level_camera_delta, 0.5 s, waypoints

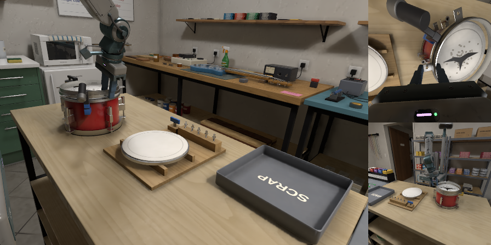R -259 216 790, -22 95 20, -73 -30 62, 33. Base. Camera 381, 2 37 93, 100 -6 0

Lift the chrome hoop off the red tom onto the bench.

R500482500501500500467 B500500500
